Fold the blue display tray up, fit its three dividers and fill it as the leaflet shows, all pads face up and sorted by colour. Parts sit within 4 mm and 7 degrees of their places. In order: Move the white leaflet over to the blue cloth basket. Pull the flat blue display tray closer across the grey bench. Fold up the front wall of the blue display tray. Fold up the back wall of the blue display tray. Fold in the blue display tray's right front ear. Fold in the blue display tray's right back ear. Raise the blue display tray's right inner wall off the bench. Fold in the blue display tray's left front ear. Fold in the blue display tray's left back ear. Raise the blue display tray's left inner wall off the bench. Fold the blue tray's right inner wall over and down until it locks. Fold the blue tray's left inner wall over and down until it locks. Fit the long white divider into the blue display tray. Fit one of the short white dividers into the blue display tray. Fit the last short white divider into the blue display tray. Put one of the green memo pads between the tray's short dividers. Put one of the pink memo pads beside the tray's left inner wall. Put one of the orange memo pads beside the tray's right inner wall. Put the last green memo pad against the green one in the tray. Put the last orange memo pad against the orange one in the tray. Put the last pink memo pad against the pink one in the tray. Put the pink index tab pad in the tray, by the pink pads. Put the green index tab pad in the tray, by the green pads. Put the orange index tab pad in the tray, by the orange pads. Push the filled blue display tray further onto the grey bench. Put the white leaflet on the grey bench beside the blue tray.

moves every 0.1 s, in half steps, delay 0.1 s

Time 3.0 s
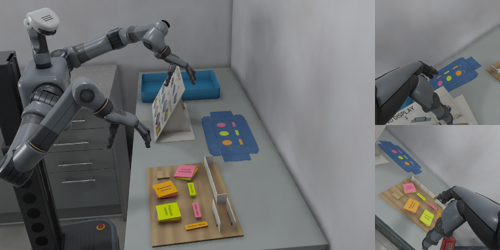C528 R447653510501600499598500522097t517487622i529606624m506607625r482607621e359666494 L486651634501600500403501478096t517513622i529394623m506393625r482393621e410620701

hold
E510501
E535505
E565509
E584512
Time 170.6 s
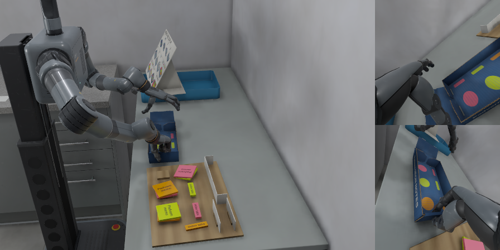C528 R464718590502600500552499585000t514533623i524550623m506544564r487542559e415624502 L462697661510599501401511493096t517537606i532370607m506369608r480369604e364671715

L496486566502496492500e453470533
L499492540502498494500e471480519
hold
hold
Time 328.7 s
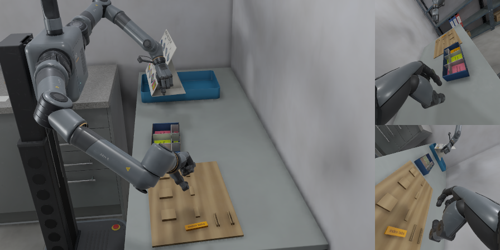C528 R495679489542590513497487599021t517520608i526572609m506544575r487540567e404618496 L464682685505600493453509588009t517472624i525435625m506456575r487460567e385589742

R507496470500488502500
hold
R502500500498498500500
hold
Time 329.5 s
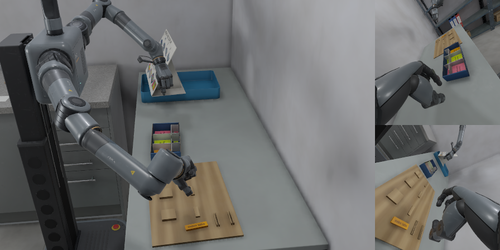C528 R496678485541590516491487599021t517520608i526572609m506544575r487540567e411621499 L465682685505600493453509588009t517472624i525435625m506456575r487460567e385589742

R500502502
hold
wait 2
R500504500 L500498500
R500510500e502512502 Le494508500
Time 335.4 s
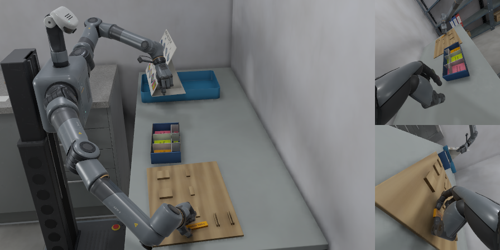C528 R495724487544588517492486599008t517529607i525561609m506544568r487540561e412661501 L464682685505600493453509588009t517472624i525435625m506456575r487460567e373616742

Rm500500497r500501498
R500504500
hold
Rm500501499r500501499
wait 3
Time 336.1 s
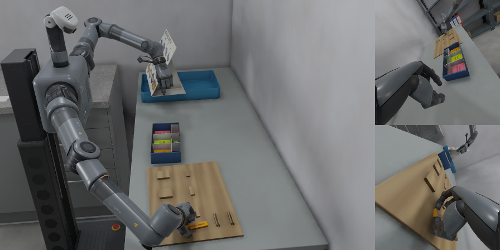C528 R495724487544588517491486599008t517529607i525561609m506545565r487542558e412661502 L464682685505600493453509588009t517472624i525435625m506456575r487460567e373616742

R500498502
R500492500e496488498 L500502500e504490500
R500484500i500496499e500480500 Le506482502
R500476500t501500500i500497499m500499501r500500501e500476502 Le508478502
R500472502m500499502e500474500 Le510474502
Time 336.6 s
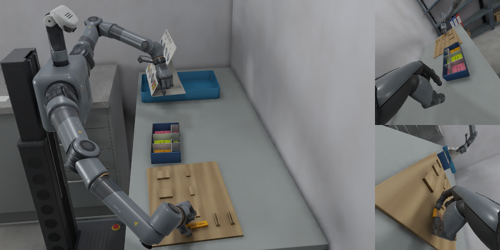C528 R495721487544588517492486599008t517529607i525561609m506545565r487542558e411658501 L464683685505600493453509588009t517472624i525435625m506456575r487460567e374613742

R500468500m500499503r500500502e498468500 Le510472502
R500464500t500501499e498464498 Le512470502
R500462500e496464498 Le512470502
R498460500e496464498 Le512472502
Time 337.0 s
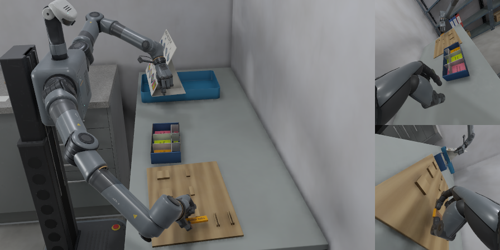C528 R495714487544588517492486599008t517528608i525561609m506544568r487542560e411650501 L465683685505600493453509588009t517472624i525435625m506456575r487460567e376606742

R498458500e496462498 Le514470502
R500458500e498460498 Le514468502
R500462500e500462500 Le514470502
R500464500e500462500 Le516470502
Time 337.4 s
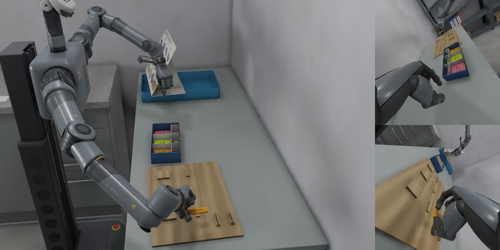C528 R495705487544588517492486599008t517528607i525561609m506544568r487542560e411641501 L465683685505600493453509588009t517472624i525435625m506456575r487460567e379600742

R500464500e500462500 Le516470500
R500466500e500466500 L498500498e516472500
R500468500e500470502 Le514474500
R500472500e500472502 L500498500e516474502
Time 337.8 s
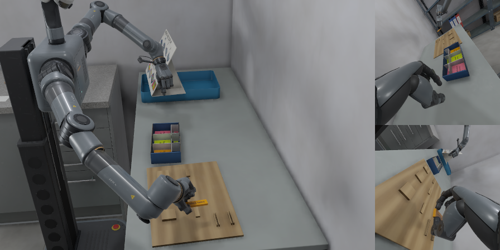C528 R495697487544588517492486599008t517528607i525561609m506544568r487542560e411634501 L464683685505600493454509588009t517472624i525435625m506456575r487460567e383593742

R500478500e502474504 Le516474500
R500482500e502480504 Le512480500
R500488500e500486502 Le506490502
R500494500e502494502
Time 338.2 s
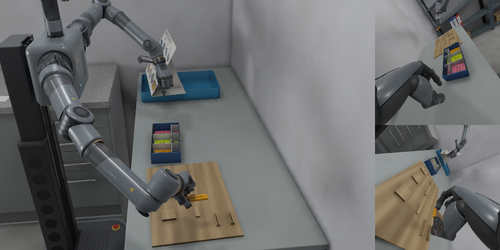C528 R495692487544588517492485599008t517528607i525561609m506544568r487542560e411629501 L464683685505600493453509588009t517472624i525435625m506456575r487460567e385589742

Re500498502
hold
hold
hold
Re500490498
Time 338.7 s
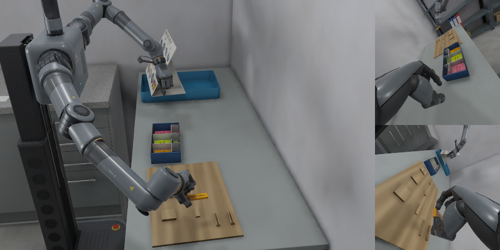C528 R495692487544588517492486599008t517528607i525561609m506544568r487542560e412629501 L465683685505600493453509588009t517472624i525435625m506456575r487460567e385589742

Re500480496
hold
Re502478498
hold
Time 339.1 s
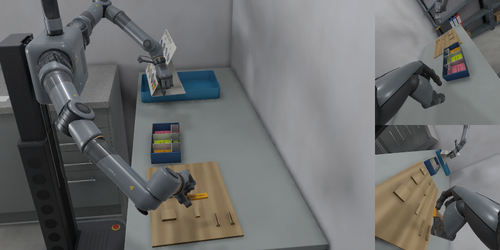C528 R495692487544588517491485599008t517528607i525561609m506544568r487542560e412625501 L465683685505600493453509588009t517472624i525435625m506456575r487460567e386589742

Re504476498
Re506474498
Re506474500
R498500500
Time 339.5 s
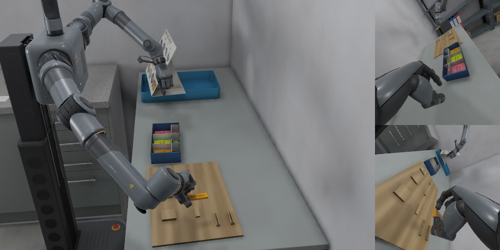C528 R495692487544588517491485599008t517528607i525561609m506544568r487542560e414620500 L465683685505600493453509588009t517472624i525435625m506456575r487460567e385589742

Re506480504
Re512474506
hold
Re512482506
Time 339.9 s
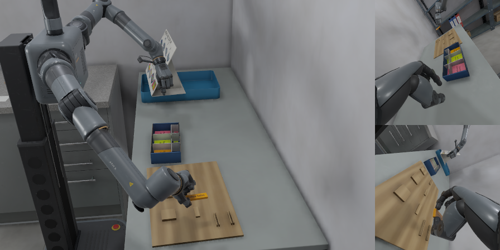C528 R495692487544588517491485599008t517528607i525561609m506544568r487542560e415617501 L465683685505600493453509588009t517472624i525435625m506456575r487460567e386589742

Re514478508
R498500506498504502500
R495504526498514506500
R494502550498524510500
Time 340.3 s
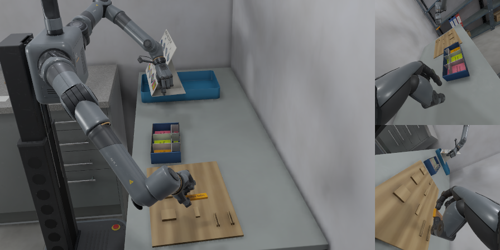C528 R495692489543589514496486599008t517528607i525561609m506544568r487542560e415610500 L465683685505600493453509588009t517472624i525435625m506456575r487460567e386589742

R490502580498534516500
R489500602499542520500 L498498502
R489500612501546522500t499501499i500496498
R489502612505548522500t499502499i500495498m500500499
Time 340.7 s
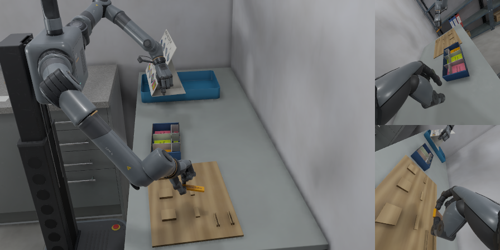C528 R492693509532595501528489595008t517528607i525561609m506544568r487542560e405597497 L464682685505600493453509588009t517472624i525435625m506456575r487460567e385589742

R489504610507548522500r500500499
R489504610509548522500t500503499m500501498r500500498
R489504608509548522500m500501498
R489506608509548522500
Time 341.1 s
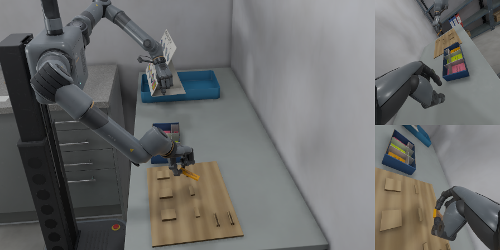C528 R489694533515599498562492578008t516529608i525561609m506544566r487542559e402594496 L464682685505600493453509588009t517472624i525435625m506456575r487460567e385589742

R489506608513550520500
R489504606514550516500
R489506604516550516500e532510511
R489506602516548514500
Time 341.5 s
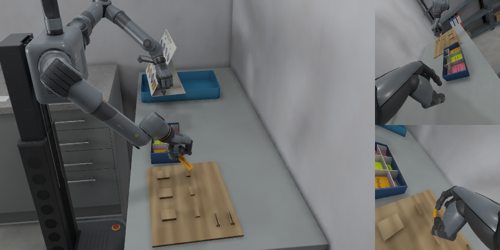C528 R487695557502600505588496548008t516529608i525561609m506545566r487542559e410593499 L465682685505600493453509588009t517472624i525435625m506456575r487460567e385589742

R487506600516548514500
R489504600518548511500
R489506594518544507500
R489506588518542505500e547534525
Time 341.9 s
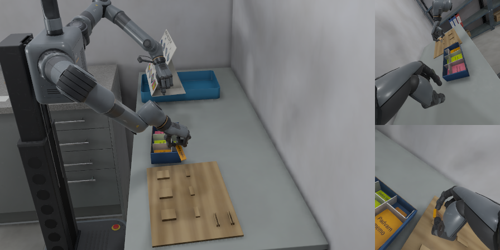C528 R484697580497598519599500514008t516529608i525561609m506545566r487542559e419601503 L464682685505600493453509588009t517472624i525435625m506456575r487460567e385589742

R489504584518540503500e549532531
R488504578516538504500
R490506562514530504500
R491506542510520502500
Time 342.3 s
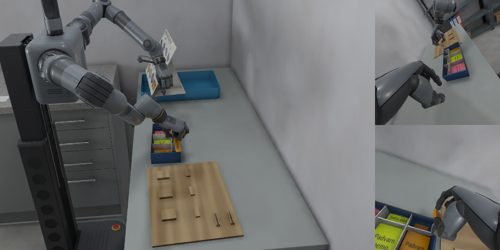C528 R482698597501595532599504486008t516529608i525561609m506545566r487542559e429608510 L464682685505600493453509588009t517472624i525435625m506456575r487460567e385589742

R495504520504510500500
Rt501501500i500496498
Rm500500501r500500501
Rm500499502r500500502
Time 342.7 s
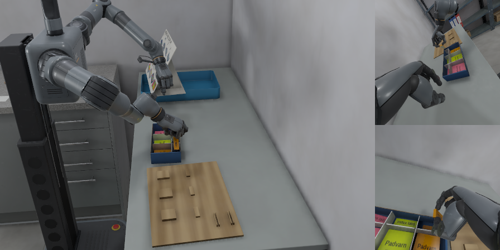C528 R481698599502594534598504482008t516528608i525561609m506545566r487542559e430610512 L464682685505600493453509588009t517472624i525435625m506456575r487460567e385589742

Rt501501499
Rm500500502
R500502506
R500506514502500498500
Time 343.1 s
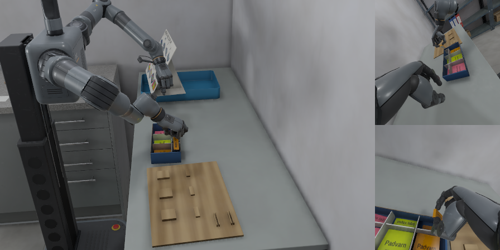C528 R481698600502594533598504482008t516528608i525561609m506544568r487542560e431610512 L464682685505600493453509588009t517472624i525435625m506456575r487460567e385589742

R500514516
R500526508500500498500
R500534502
R500534498e506518510
